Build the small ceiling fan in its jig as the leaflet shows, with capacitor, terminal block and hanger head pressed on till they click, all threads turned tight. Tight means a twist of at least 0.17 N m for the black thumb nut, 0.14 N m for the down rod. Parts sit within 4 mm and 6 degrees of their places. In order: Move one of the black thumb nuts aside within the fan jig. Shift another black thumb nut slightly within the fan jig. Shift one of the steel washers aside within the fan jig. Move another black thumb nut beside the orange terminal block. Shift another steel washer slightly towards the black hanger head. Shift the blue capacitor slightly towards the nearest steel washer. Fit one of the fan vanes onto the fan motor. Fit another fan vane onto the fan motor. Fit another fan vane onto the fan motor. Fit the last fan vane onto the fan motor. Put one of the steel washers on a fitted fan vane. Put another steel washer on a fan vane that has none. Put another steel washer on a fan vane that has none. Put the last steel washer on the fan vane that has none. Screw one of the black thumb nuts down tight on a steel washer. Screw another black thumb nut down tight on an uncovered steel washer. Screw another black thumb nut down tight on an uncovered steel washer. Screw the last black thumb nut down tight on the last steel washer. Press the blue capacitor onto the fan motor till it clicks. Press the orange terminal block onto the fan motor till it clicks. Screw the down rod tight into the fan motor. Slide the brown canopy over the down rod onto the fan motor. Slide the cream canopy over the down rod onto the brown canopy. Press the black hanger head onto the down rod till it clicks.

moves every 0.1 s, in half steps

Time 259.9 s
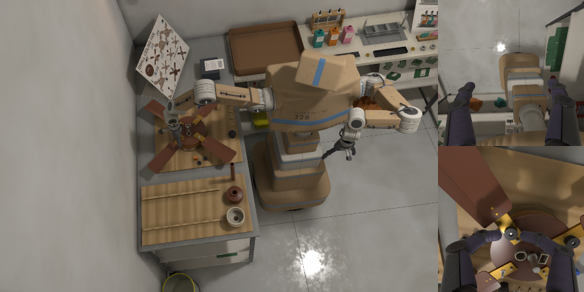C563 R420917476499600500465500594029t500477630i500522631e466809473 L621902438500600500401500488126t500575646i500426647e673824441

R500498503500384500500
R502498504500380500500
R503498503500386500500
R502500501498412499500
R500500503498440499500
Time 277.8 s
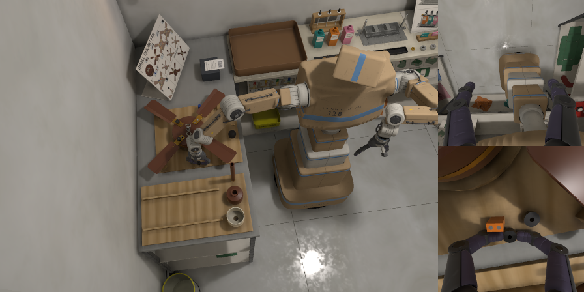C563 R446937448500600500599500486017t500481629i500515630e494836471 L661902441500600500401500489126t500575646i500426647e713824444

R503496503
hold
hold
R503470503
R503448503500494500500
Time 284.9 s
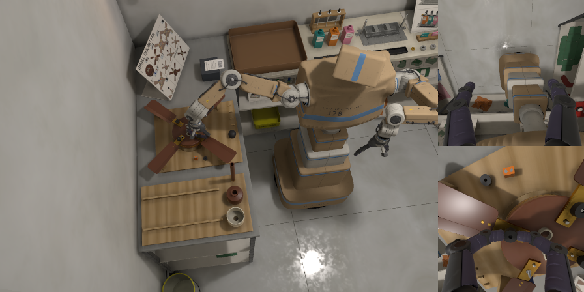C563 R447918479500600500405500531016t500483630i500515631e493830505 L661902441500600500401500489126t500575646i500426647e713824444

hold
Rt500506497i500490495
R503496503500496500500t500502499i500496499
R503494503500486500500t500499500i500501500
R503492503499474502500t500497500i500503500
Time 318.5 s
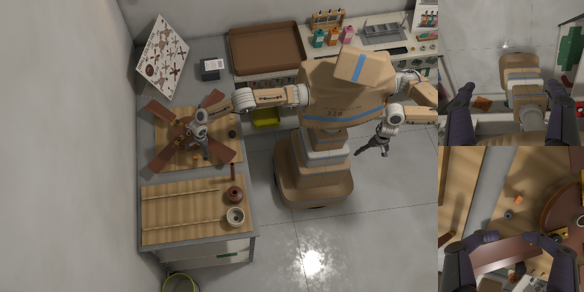C563 R454914456500600500444500583034t500474630i500525631e507815466 L661902441500600500401500489126t500575646i500426647e713824444

R506528487500416500500
R505540494500450500500
R503548500
R502544504
R502530504
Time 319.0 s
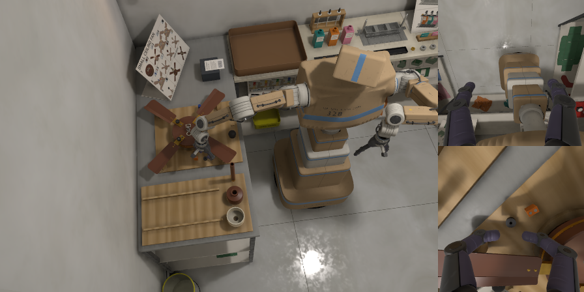C563 R454925454500600501421500562034t500474630i500525631e504823461 L661902441500600500401500489126t500575646i500426647e713824444

R502514501
R502502501
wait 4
R500496503
hold
hold
hold
R502506501
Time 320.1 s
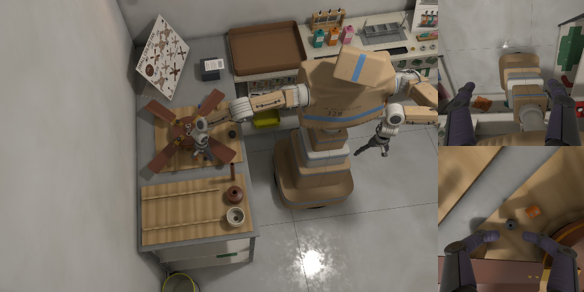C563 R454927454500600500421499562034t500474630i500525631e504824461 L661902441500600500401500489126t500575646i500426647e713824444

R502516501498500499500
R502524501
R500528503
R502526501
R503522503
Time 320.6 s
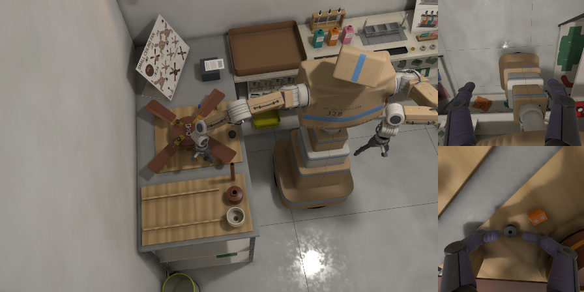C563 R454934454500600500421500562034t500474630i500525631e501829461 L661902441500600500401500489126t500575646i500426647e713824444

R503516503
R503508503
R503502503
hold
hold
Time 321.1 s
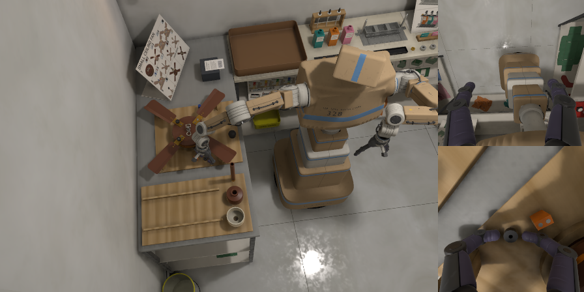C563 R454937454500600500421500562034t500474630i500525631e501831461 L661902441500600500401500489126t500575646i500426647e713824444

hold
Rt500505500i500495500
hold
Rt500504500i500495500
Rt500502500i500495500
Rt500502500i500495500
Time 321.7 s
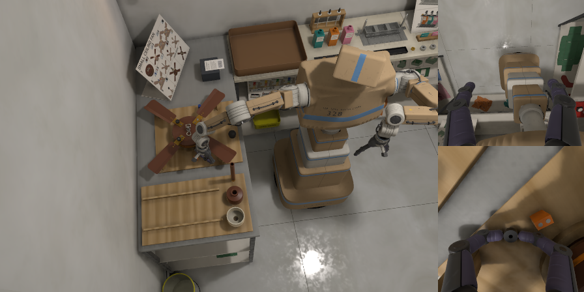C563 R454937454500600500421500562022t500480630i500519631e501831461 L661902441500600500401500489126t500575646i500426647e713824444

Rt500502500i500495500
Rt500501500i500499500
Rt500500499i500497498
Rt500502498i500494497
Rt500504498i500492496
Rt500504498
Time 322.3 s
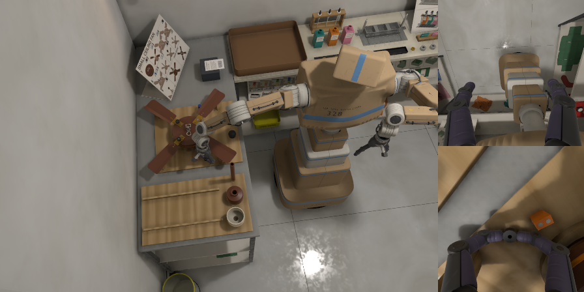C563 R454937454500600500421500562019t500480630i500516630e501831461 L661902441500600500401500489126t500575646i500426647e713824444

Rt500506498i500493497
Ri500493497
hold
Ri500492497
hold
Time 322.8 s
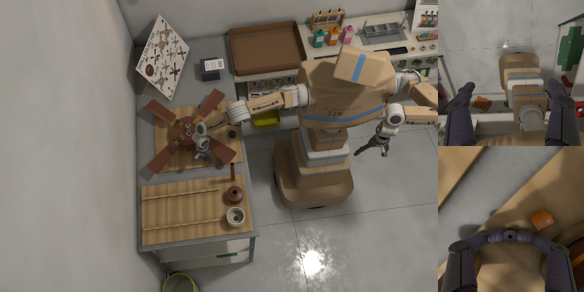C563 R454937454500600500421500562018t500481630i500516630e501831461 L661902441500600500401500489126t500575646i500426647e713824444

hold
R502470501
R502440501e515470495
R503408503
R502390507500498500500
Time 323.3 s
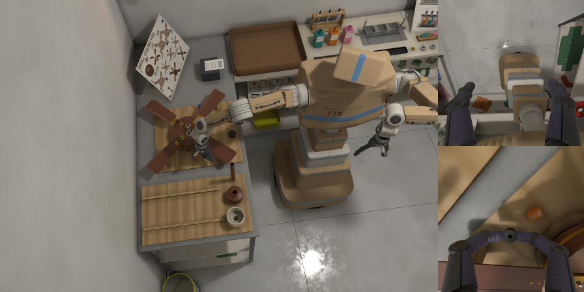C563 R454926454500600500421500562018t500481630i500516630e504824460 L661902441500600500401500489126t500575646i500426647e713824444

R500406521500492500500
R493436542500482500500
R485460575501468498500
R479470606501456498500
R477478623500450500500
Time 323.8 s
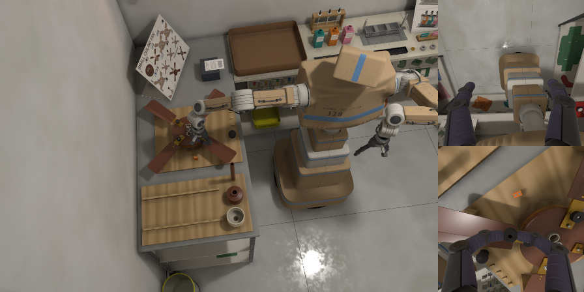C563 R451910469500600500410500543018t500481630i500515630e505816468 L661902441500600500401500489126t500575646i500426647e713824444

R478488622500448500500
R478496622501448498500
R477504621503448500500
R480514605502456501500
R486520586500464500500
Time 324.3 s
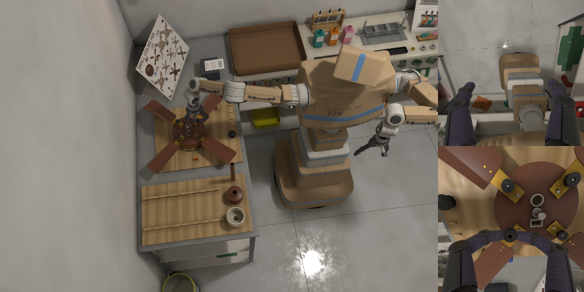C563 R445910500500600500400500498018t500481630i500515630e496822484 L661902441500600500401500489126t500575646i500426647e713824444

R491516550500478500500
R497510521
R500506506
R503506503
R503504503502500501500
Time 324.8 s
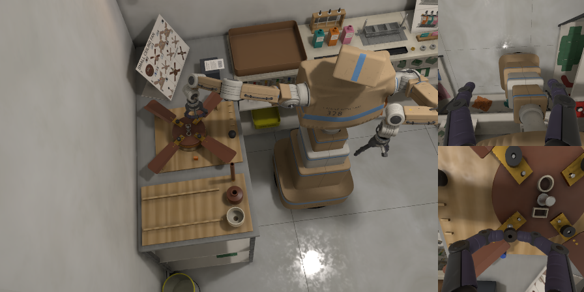C563 R443914506500600500401500488018t500481630i500515630e494826488 L661902441500600500401500489126t500575646i500426647e713824444

hold
hold
hold
R502498501
R502502501
R502508501
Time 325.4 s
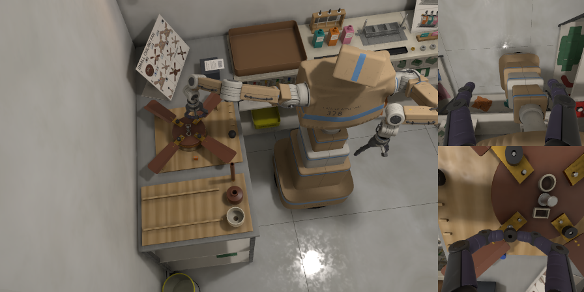C563 R443915507500600500401500488018t500481630i500515630e494827487 L661902441500600500401500489126t500575646i500426647e713824444

R502508501
R503508503
R503508503
R503508503
R502504501
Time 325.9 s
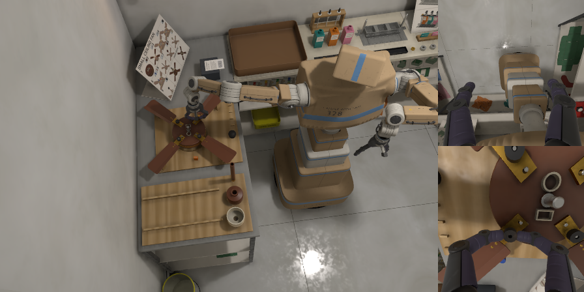C563 R443918506500600500401500488018t500481630i500515630e493828487 L661902441500600500401500489126t500575646i500426647e713824444

hold
hold
R500498503499518502500t500507497i500489495
R500498503499536502500t500508496i500489494
R503498503500556500500t500509496i500488494
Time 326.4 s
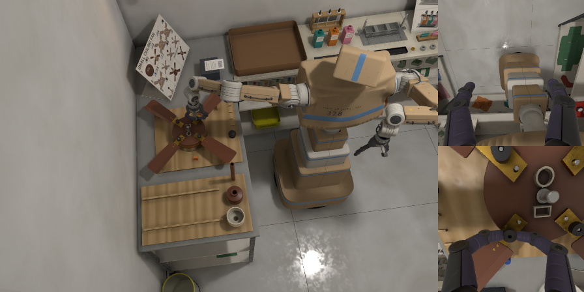C563 R443918506499600500400499506017t500481630i500514630e493828488 L661902441500600500401500489126t500575646i500426647e713824444

R503498503500574500500
R503498503500594500500
R503496503500610500500
R503496503500616500500
R503498503499620502500
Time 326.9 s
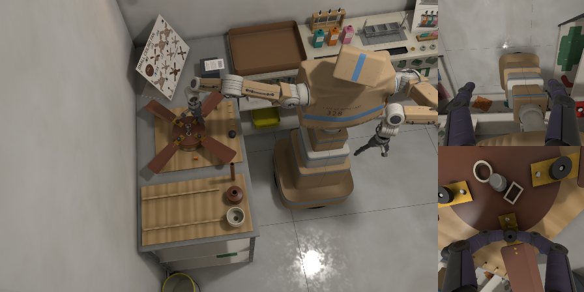C563 R444918507500600500447500585016t500482630i500515630e495823491 L661902441500600500401500489126t500575646i500426647e713824444

R503498503499616502500
R504496501500616500500
R503498500500618500500
R503498500500618500500
R502496501500618500500
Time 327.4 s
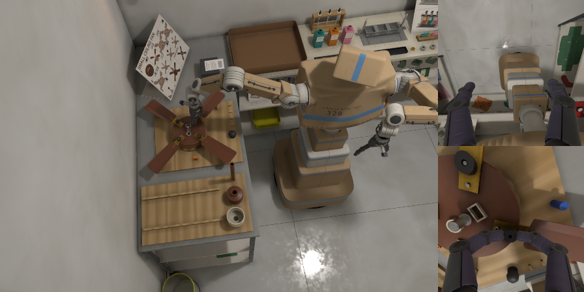C563 R444918507500600500552500586016t500482630i500515630e497819496 L661902441500600500401500489126t500575646i500426647e713824444

R502498501500620500500
R503498500500616500500
R503498500500618500500
R500498500500618500500
R500496500500620500500
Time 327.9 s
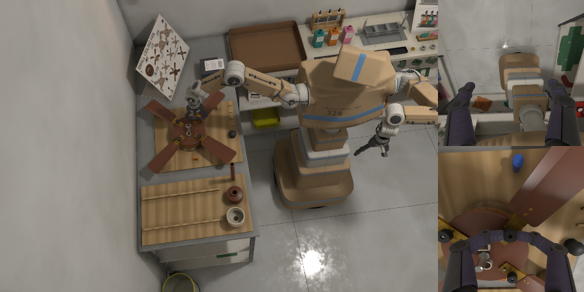C563 R444918506500600500600500494016t500482630i500515630e498818503 L661902441500600500401500489126t500575646i500426647e713824444

R500496500500618500500
R500498500500618500500
R500498500500618500500
R499498502500618500500
R499498502500620500500
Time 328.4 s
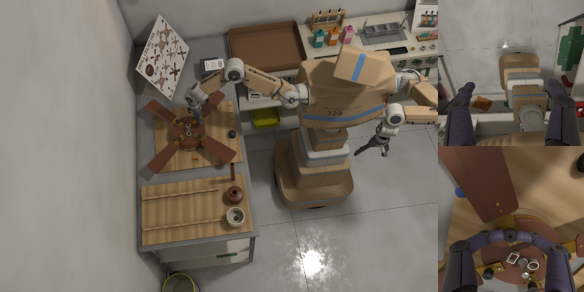C563 R444918506500600500539500408016t500482630i500515630e498820510 L661902441500600500401500489126t500575646i500426647e713824444

R500498503500620500500
R500498503500618500500
R500498503500616500500
R500498503500618500500
R500498503498618499500
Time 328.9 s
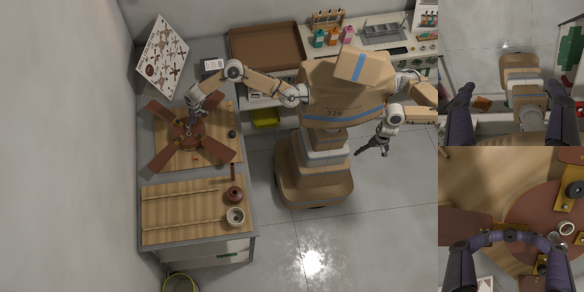C563 R443918506500600500436500423016t500482630i500515630e497826515 L661902441500600500401500489126t500575646i500426647e713824444

R500498503498618499500
R500498503500608500500
R500498503500584500500
R502496501500554500500
R502498501500526500500
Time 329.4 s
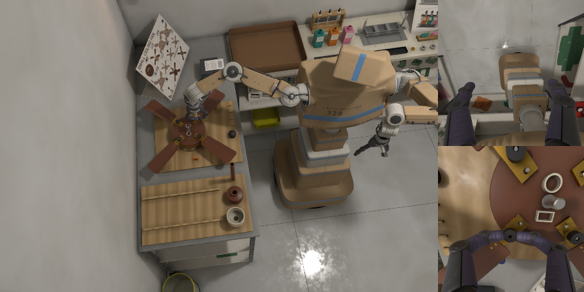C563 R443918506500600500401500489016t500482630i500515630e495832517 L661902441500600500401500489126t500575646i500426647e713824444

hold
hold
R502496501t500506497i500491496
R502496501500496500500t500502499i500497499
R502492501500486500500t500499500i500501500
R503490503500474500500t500497500i500503500
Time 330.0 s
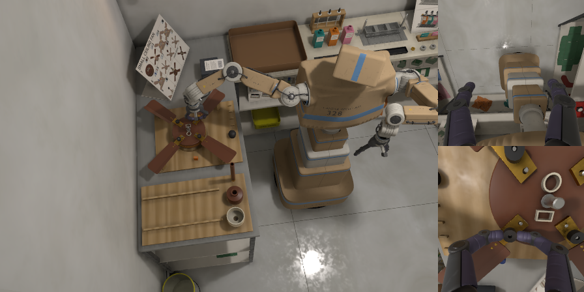C563 R443918506500600500401500485019t500481630i500516631e495831517 L661902441500600500401500489126t500575646i500426647e713824444

R503492503499452502500t500495500i500505499
R503494503499428502500t500496500i500506499e505478491
R503496503500406500500t500499500i500504500
R504496501500390500500
R504496501500384500500
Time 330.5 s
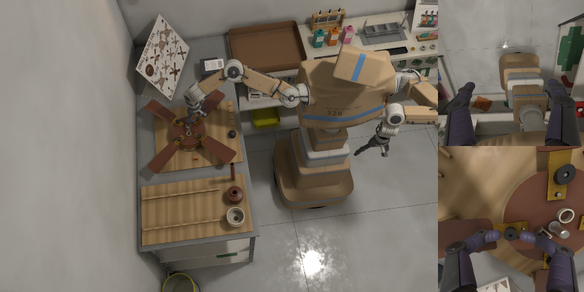C563 R444917506500600500436500423029t500477630i500522630e497826515 L661902441500600500401500489126t500575646i500426647e713824444

R503496503500384500500t500501500
R502496504499382502500
R503496503499380502500
R502496501500380500500
R502496501500382500500
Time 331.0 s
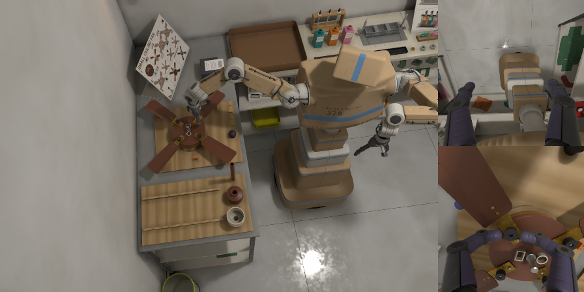C563 R444917506500600500539500408028t500477630i500522630e498820510 L661902441500600500401500489126t500575646i500426647e713824444

R502498501499384502500
R502496504499384502500
R503496503500382500500
R502496501500380500500
R502498501499380502500
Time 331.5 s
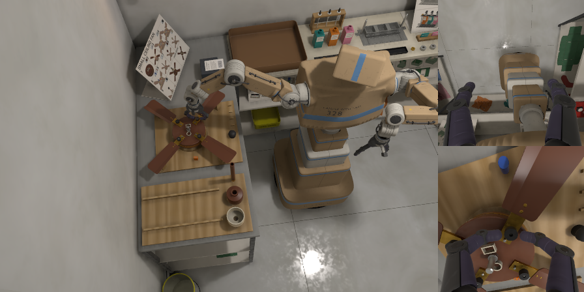C563 R444917506500600500600500493028t500477630i500522630e498818504 L661902441500600500401500489126t500575646i500426647e713824444

R503496503499382502500
R503496503499382502500
R502496504499382502500
R500496503500384500500
R502498501500384500500
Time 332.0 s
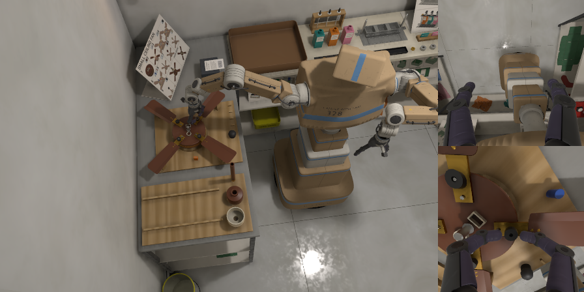C563 R444917506500600500552500585028t500477630i500522630e498818498 L661902441500600500401500489126t500575646i500426647e713824444

R502498501500382500500
R503496503499382502500
R503496503499384502500
R503496503500384500500
R502496501500382500500
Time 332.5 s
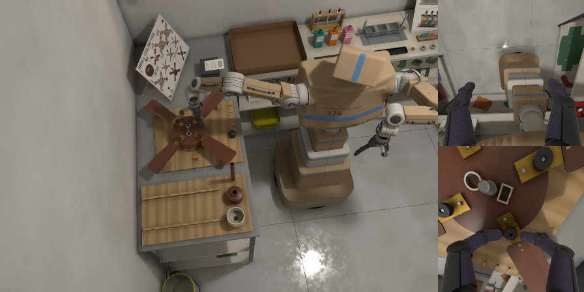C563 R444917506500600500448499585028t500477630i500522630e496821491 L661902441500600500401500489126t500575646i500426647e713824444

R500496503498382499500
R502498504498382499500
R503500503500388500500
R503502503500414500500
R503502500500442500500
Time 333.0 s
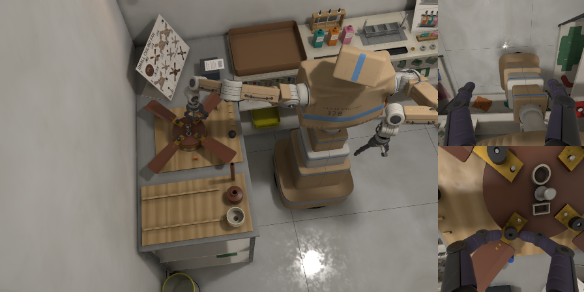C563 R444917506500600500400500501028t500477630i500522630e494827487 L661902441500600500401500489126t500575646i500426647e713824444

R502500501499470502500
hold
hold
hold
R502498501500504500500t500505500i500495500
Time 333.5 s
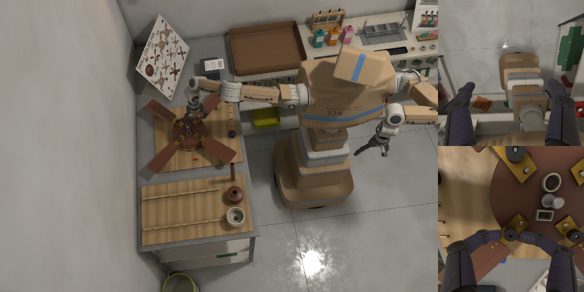C563 R444918506499600500401499488027t500478630i500522630e494827487 L661902441500600500401500489126t500575646i500426647e713824444

R502498501498508499500
R503496503498516499500t500504500i500495500
R503496503500528500500t500498500i500495500
R502498501500548500500t500498499i500499499
R502498501500570500500t500505497i500491495
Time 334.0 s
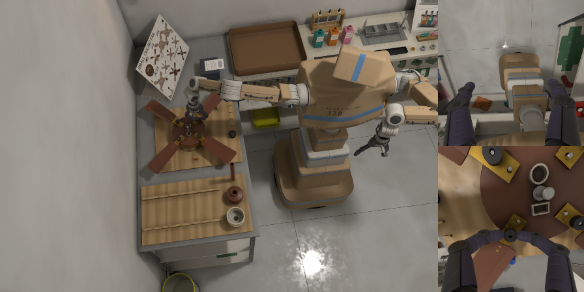C563 R444918506500600499402500517020t500480630i500516630e494826488 L661902441500600500401500489126t500575646i500426647e713824444

R503496503500594500500t500512493i500483489
R503496503500610500500t500515492i500478486
R503496503500618500500
R503496503500616500500t500515492i500477486
R503496503500618500500
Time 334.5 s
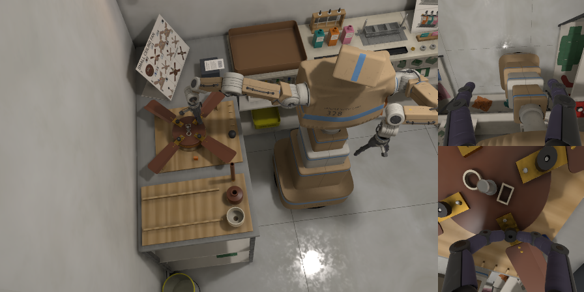C563 R444918506500600500465500594016t500483629i500516630e496822492 L661902441500600500401500489126t500575646i500426647e713824444

R502496501500616500500
R502496501500618500500i500476485
R502496501500618500500
R502496501500618500500
R502496501500618500500
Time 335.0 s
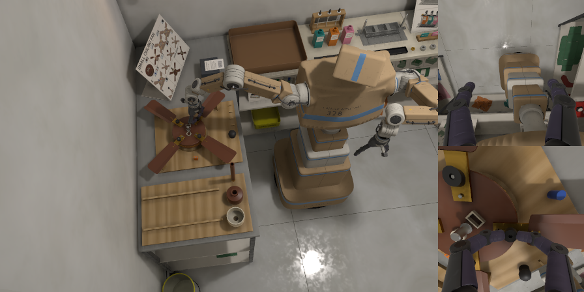C563 R444918507500600499568500574016t500483630i500516630e497818498 L661902441500600500401500489126t500575646i500426647e713824444

R502496501502618501500
R502496501502616501500
R500496500500618500500
R500496500500618500500
R500496500500620500500
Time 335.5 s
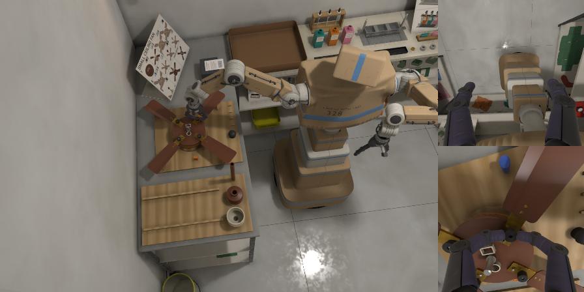C563 R444918506500600500596500474016t500483630i500516630e498818505 L661902441500600500401500489126t500575646i500426647e713824444

R499496502499618502500
R499496502499618502500
R500496503500618500500
R500496503500618500500
R500498503500620500500
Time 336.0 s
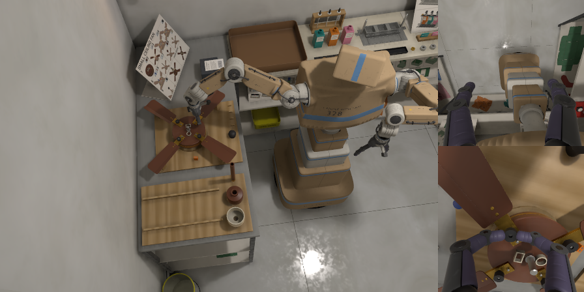C563 R444918506500600499520499402016t500483630i500516630e498821512 L661902441500600500401500489126t500575646i500426647e713824444

R500496503500618500500
R500496503500616500500
R500496503500618500500
R500496503500620500500e493520505
R500498503500620500500
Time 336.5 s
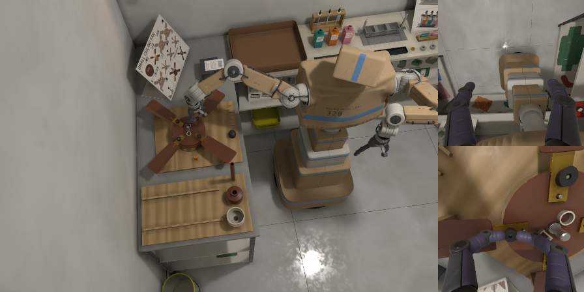C563 R444918506500600500422500437016t500483630i500515631e497827516 L661902441500600500401500489126t500575646i500426647e713824444

R502498504500614500500
R503496503500586500500
R503496503500552500500
R503496503498526499500
hold
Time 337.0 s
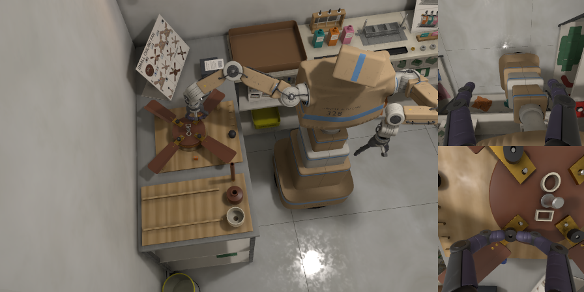C563 R444918506500600500401500490016t500483630i500515631e496831518 L661902441500600500401500489126t500575646i500426647e713824444

hold
R503496503500498500500t500511493i500481488
R503496503500496500500t500504498i500493497
R503494503500488500500t500499500i500501500
R503494503500474500500t500497500i500503500
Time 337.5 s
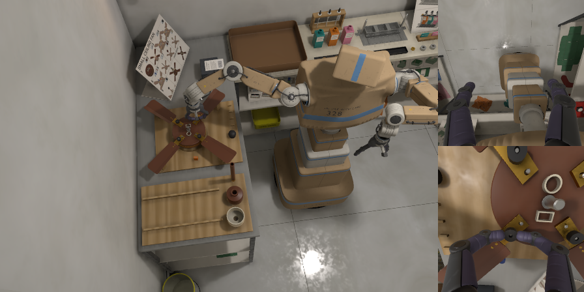C563 R444918506500600500401500483019t500482630i500517631e496831518 L661902441500600500401500489126t500575646i500426647e713825444

R503494503500450500500t500495500i500505500
R502496501500428500500t500494500i500506499
R502496501500406500500t500497500i500504500
R502496501499390502500
R503496503499384502500t500501500
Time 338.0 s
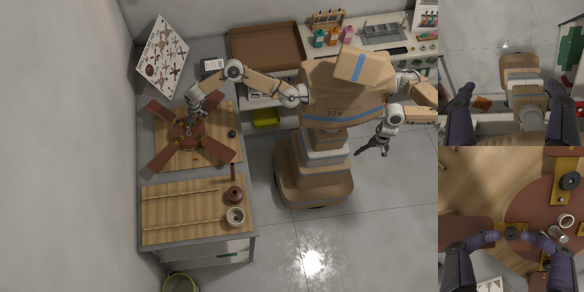C563 R444917506500600500443500418029t500477630i500522631e497826515 L661902441500600500401500489126t500575646i500426647e713825444

R503498503500380500500
R502498501500380500500
R502498501500384500500
R503496503500382500500
R503496503499384502500
